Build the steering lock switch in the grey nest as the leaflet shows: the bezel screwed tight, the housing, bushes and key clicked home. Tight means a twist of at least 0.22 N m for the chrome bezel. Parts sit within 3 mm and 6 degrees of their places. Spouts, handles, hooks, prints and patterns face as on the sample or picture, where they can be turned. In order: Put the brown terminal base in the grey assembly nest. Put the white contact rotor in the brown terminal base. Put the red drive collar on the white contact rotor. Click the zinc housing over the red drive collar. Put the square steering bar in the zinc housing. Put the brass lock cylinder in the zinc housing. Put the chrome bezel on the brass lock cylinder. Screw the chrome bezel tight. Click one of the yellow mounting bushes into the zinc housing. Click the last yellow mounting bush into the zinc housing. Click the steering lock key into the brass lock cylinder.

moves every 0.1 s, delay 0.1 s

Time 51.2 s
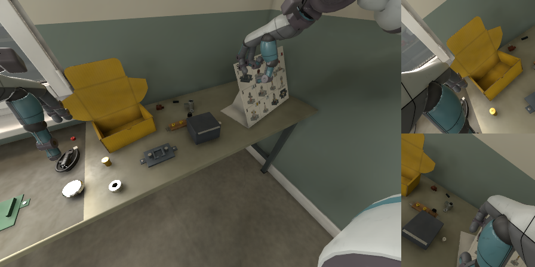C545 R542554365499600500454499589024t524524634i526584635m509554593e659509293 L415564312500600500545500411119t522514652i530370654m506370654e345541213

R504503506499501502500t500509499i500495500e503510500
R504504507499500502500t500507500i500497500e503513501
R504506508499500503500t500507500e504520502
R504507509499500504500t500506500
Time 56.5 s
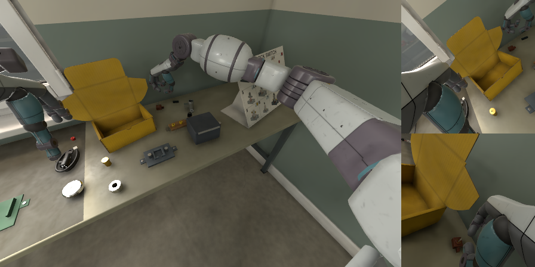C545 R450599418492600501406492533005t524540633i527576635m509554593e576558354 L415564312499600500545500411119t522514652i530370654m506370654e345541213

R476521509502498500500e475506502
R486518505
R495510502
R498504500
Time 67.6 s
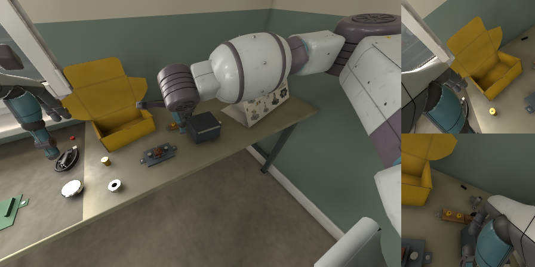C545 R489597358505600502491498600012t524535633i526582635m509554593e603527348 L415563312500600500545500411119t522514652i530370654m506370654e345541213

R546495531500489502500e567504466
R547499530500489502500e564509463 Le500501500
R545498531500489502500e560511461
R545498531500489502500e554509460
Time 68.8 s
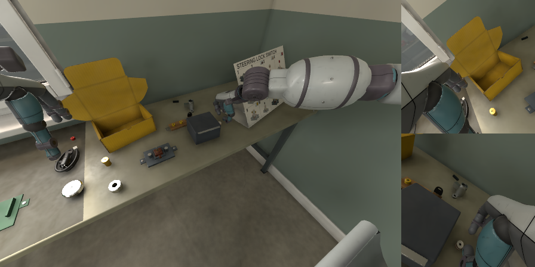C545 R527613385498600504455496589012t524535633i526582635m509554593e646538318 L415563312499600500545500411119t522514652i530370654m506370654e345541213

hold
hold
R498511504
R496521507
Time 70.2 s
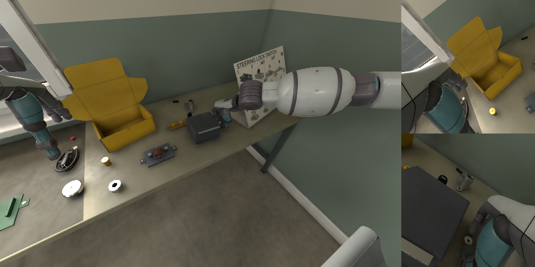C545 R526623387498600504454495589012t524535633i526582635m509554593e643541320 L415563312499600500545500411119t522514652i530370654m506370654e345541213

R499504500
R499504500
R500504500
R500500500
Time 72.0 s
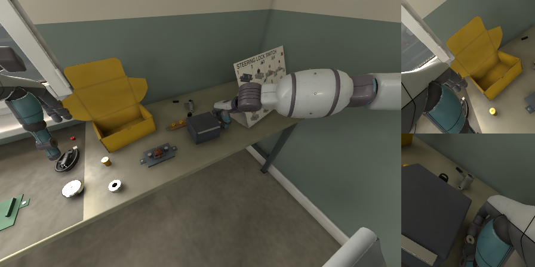C545 R525624387498600505455494589005t524538632i527575634m509554590e643541321 L415563312499600500545500411119t522514652i530370654m506370654e345541213

Rt500504500i500497500m500500496
Rm500500496
Ri501496499m500500496
Rt501504499i501495498m500500496
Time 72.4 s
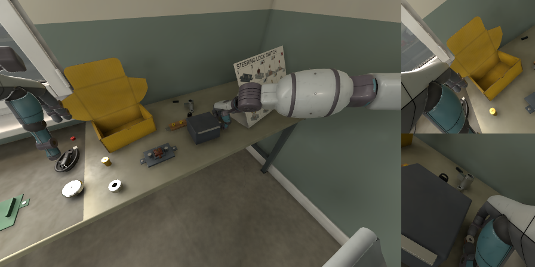C545 R525624387498600505455494589004t524539633i527574635m509554585e643541321 L415563312499600500545500411119t522514652i530370654m506370654e345541213

R500495500m500500496
R499480498m500500496
R498464496500499500500
R497451493500497500500m500501498
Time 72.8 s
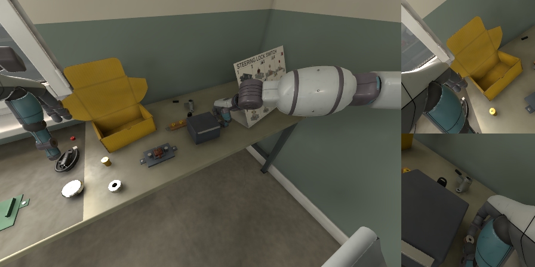C545 R525617387498600505455494589004t524539633i527574635m509554580e644540319 L415563312499600500545500411119t522514652i530370654m506370654e345541213

R494448487500496500500
R489451478500496500500e502489497
R483460468499496500500e498490501
R477473459499495500500e497491504
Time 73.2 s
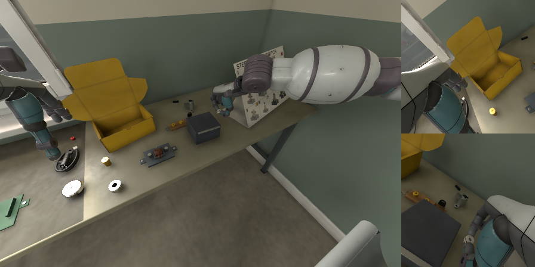C545 R521598379497600506450494586005t525539633i527574635m509555579e646536318 L415563312499600500545500411119t522514652i530370654m506370654e345541213

R473485453499495500500
R471494451500496499500
R468498453500496499500
R463501457499496500500e472493526
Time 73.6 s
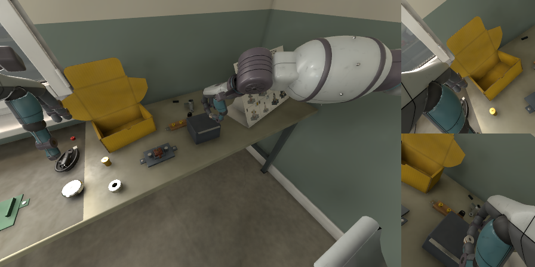C545 R509593359497600506445494583005t525539633i527574635m509555579e641534323 L415563312499600500545500411119t522514652i530370654m506370654e345541213

R458501463499496500500e462492532
R452501470500496500500e453492537
R448501476500496500500e447491538
R445500483499496500500e443492537
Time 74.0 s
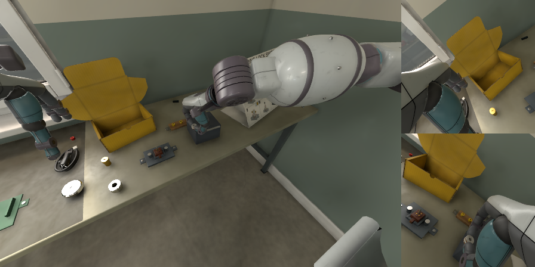C545 R490593346497600505440494580005t525539633i527574635m509555579e623531337 L415563312499600499545500411119t522514652i530370654m506370654e345541213

R444501487499496500500e439493533
R444506489499496500500e440499530
R446508492500496501500e443500524
R457525492500496500500e453511519
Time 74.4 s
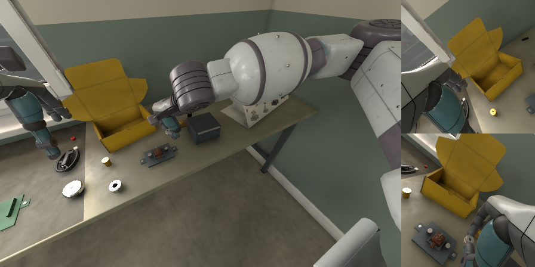C545 R468595341497600504436496577005t525539633i527574635m509555579e598529350 L415563312499600499545500411119t522514652i530370654m506370654e345541213

R468529496501497501500e465514512
R484533497e481517507
R494525500501499501500
R499515499
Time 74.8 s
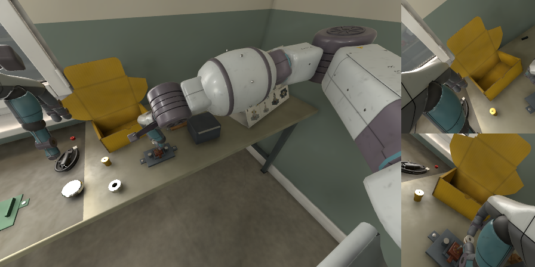C545 R459607339497600504434495575005t525539633i527574635m509555579e587534353 L415563312499600500545500411119t522514652i530370654m506370654e345541213

hold
hold
hold
R501501501
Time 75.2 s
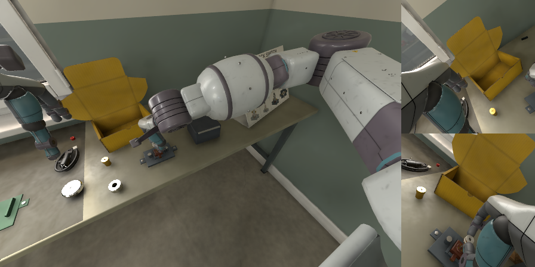C545 R458608339497600505433494574005t525539633i527574635m509555579e587535353 L415563312499600500545500411119t522514652i530370654m506370654e345541213

R501503501502500500500
R502504501503500500500
R501505501503500500500
R501505501502500500500
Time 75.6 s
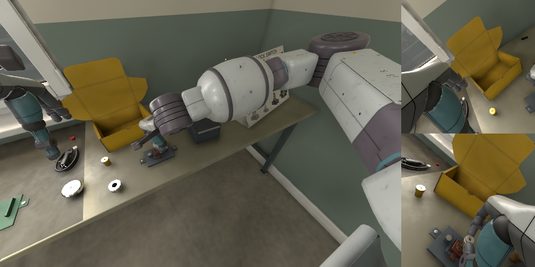C545 R459609340497600508433492574005t525539633i527574635m509555579e587536353 L415563312499600500545500411119t522514652i530370654m506370654e345541213

R500506501
R500506500
R500506500
R500506500
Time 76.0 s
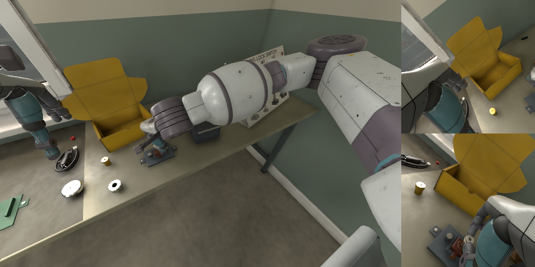C545 R459612340497600509433491574005t525539633i527574635m509555579e587538353 L415563312499600500545500411119t522514652i530370654m506370654e345541213

R500506500
R500506500
R500505500
R500505500
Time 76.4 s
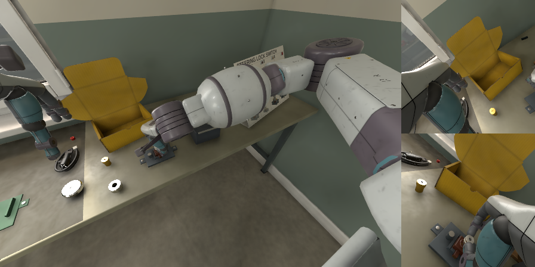C545 R459614340497600509433491574005t525539633i527574635m509555579e587540353 L415563312499600500545500411119t522514652i530370654m506370654e345541213

R500505500
R500506500
R500506500e499500500
R500505500
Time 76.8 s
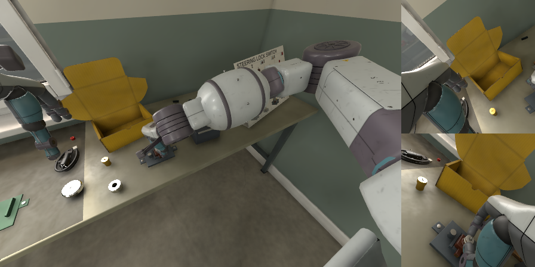C545 R459617340497600509433491574005t525539633i527574635m509555579e587541353 L415563312499600500545500411119t522514652i530370654m506370654e345541213

R500503500
hold
R500500500
hold
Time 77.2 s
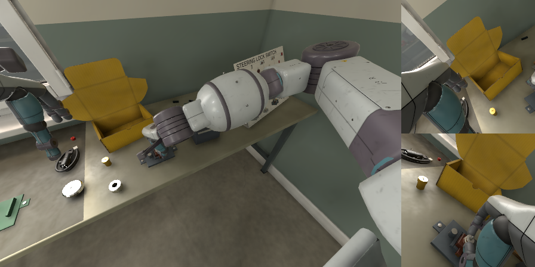C545 R459617340496600509433491574004t525540633i527574635m509555579e586541354 L415563312499600500545500411119t522514652i530370654m506370654e345541213

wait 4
Rt500502499i500497499
R500501500t500501500i500499500
Rt500499500i500501500
hold
R500500500t500499500i500501500
Rt500499500i500501500
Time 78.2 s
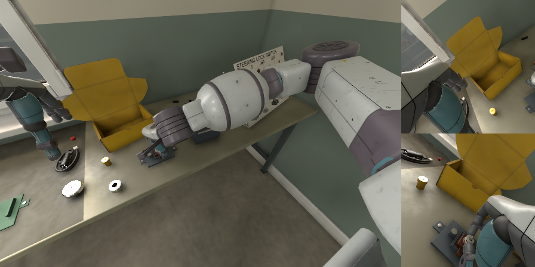C545 R459617340497600509433491574006t524538633i527575635m509555579e586541354 L415563312499600500545500411119t522514652i530370654m506370654e345541213

Rt500495501i499504500
Rt500494500i499507499m500499506
Rt500497500i499505500m500500507
Rt500501500m500500508
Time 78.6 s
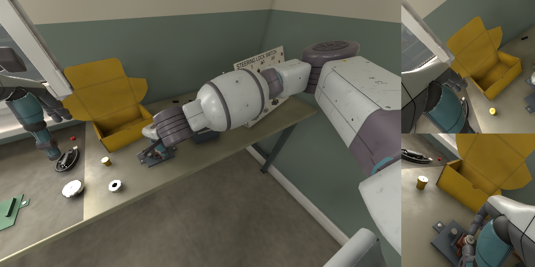C545 R459617340497600509433491574014t524533633i526581635m509554583e586541354 L415563312499600500545500411119t522514652i530370654m506370654e345541213

Rm500500507 Lm500501500
Rm500500506 Li498500500m500518500
Li495500500m501556481
Li493500499m502565457
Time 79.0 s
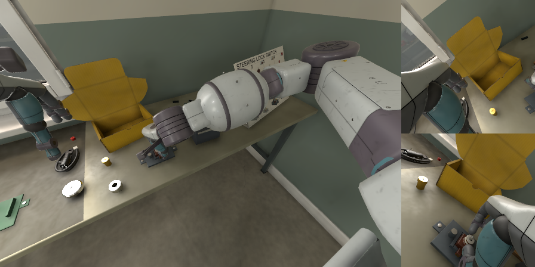C545 R459617340497600509433491574013t524535633i526582635m509554592e586541354 L415563312499600500545500411116t522514652i529370654m506384654e345541213

Li494500499m502548444
Lm502519460
Lm501505482
Lm500501495
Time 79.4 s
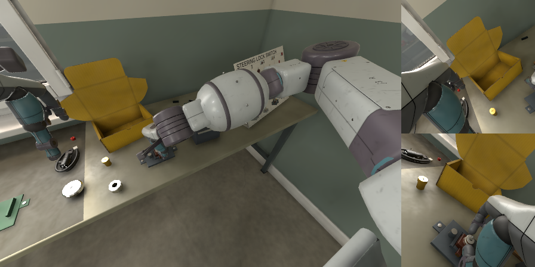C545 R459617340497600509433491574013t524535633i526582635m509554592e586541354 L415563312499600500545500411086t522514652i522371653m508445596e345541213

hold
hold
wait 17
R500494500 L487497507500504500500t500498500i500509502
R502486500 L473495515501509500500t500495501i500512502
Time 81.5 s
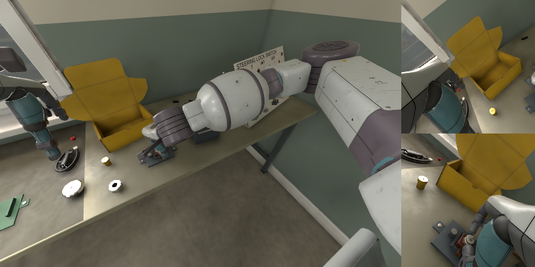C545 R459616340497600509433491574013t524535633i526582635m509554592e586541353 L414563313499600500543500410083t522513652i522373653m508445593e345541212

R509477501 L459499521501514500500t500492501i500513501
R519471501499500500500e526481493 L454505524502517500500t500491501i500511500
R532469502e538480487 L451504526502519500500t500490500i500510500e497506476
R541471502498500499500e548483482 L450500526502519500500t500490500i500510498e498503482
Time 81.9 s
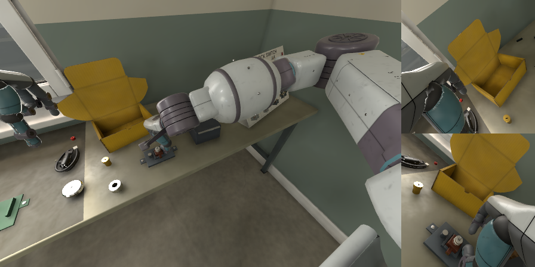C545 R466605340496600508433492574013t524535633i526582635m509554592e596534351 L396564323500600500522501402064t522502653i522390654m508445593e344544203

R546473503498500499500e553487477 L450495527503518500500t499490500i500510493e499502490
R547475503498500499500e555489473 L450495527503517500500t499490500i501510487e500504499
R546475503498500499500e555491470 L451497528502516500500t500490496i502509484e501504508
R546474503497500499500e553493467 L452500528502516500500t502489490i503509489e502504514
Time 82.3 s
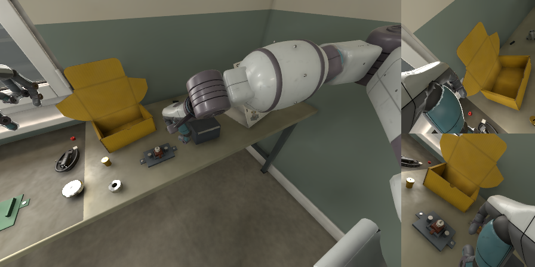C545 R485595342497600506433493574013t524535633i526582635m509554592e618530340 L376562334500600503497503400043t521489652i523405641m508445593e344545203

R547474504497500499500e551496464 L456505529502517501500t503490484i502509495e503506519
R547474503497500499500 L460509529502519501500t502491484i501509498
R547474503 L469516527502519501500t501491490i501506499
R546475503498500498500 L478524524501519500500t500491496i501505500
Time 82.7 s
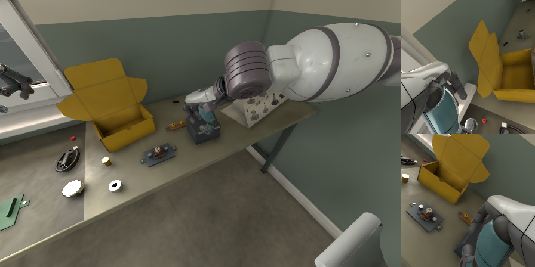C545 R504584343498600503433496574013t524535633i526582635m509554592e639530324 L360565346502600505471505404024t524475634i525416635m508445593e345548212

R544476503498500498500 L486532520500519501500t500491499i501504500
R540478503498500499500 L490536516500519501500i500503500
R532482503498500499500 L493539513500519500500t500498500e508514523
R523487502 L494539511500519500500t500499500e509513523
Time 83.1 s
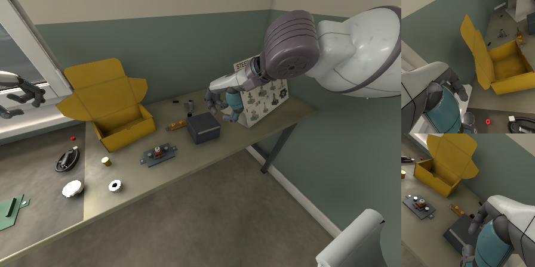C545 R520575344499600501433499574013t524535633i526582635m509554592e653533309 L355579353503600504446505416013t524467633i526420635m508445593e349554223

R511493501 L495538509500519500500t500498500e510513524
R503498501 L496537508500519500500t500499499i500502499m500500499e511512525
R500501501 L498536507500519500500t501496498i501505498m500500496
L501537507500518500500t500501500i500500501m501500500
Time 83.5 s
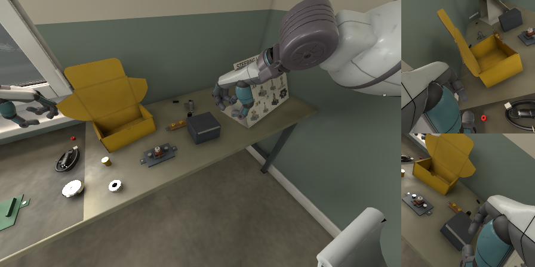C545 R523573344500600501433500574013t524535633i526582635m509554592e655534307 L354596357505600503423506436009t525464632i527423634m508446591e353560233

L504538506500518501500t500497500i500501500m501500500
L504538506500516501500t499500501i499497501m500500502
L503534504500512501500
L502527502500508501500
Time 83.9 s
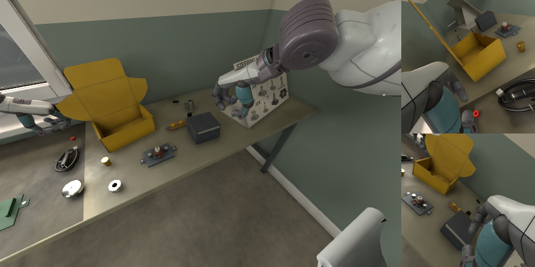C545 R523573344500600500433500574013t524535633i526582635m509554592e655534307 L355610359506600503413506452010t524464633i526420635m509446593e359565243

L500514500
L500504500
hold
hold
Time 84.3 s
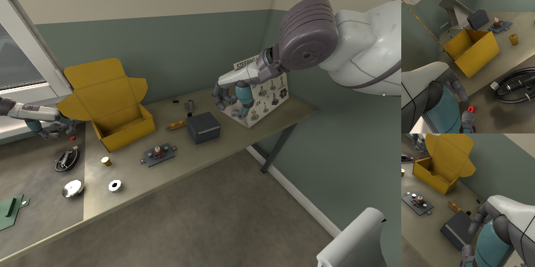C545 R523573344500600500433500574013t524535633i526582635m509554592e655534307 L355613359505600503411506455011t524464633i526420635m509446593e360567244

L503506505
L507513509e505502508
L508519510e506504508
L506519508
